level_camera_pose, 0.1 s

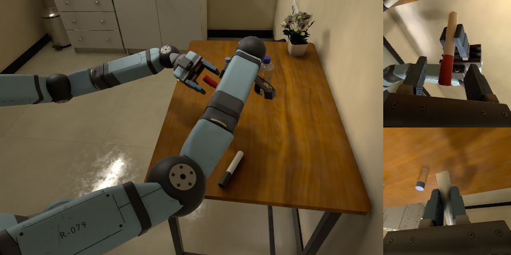R 88 505 669, -24 93 26, -43 14 -89, 16. L 23 473 701, 71 11 -70, 63 -54 56, 63. Camera 642, -4 69 72, 100 5 0
R522626417476593526457514411016 L506618425571511430563446556063

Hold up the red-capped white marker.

R522626417476593526457514411000 L507618424571511431563446556063
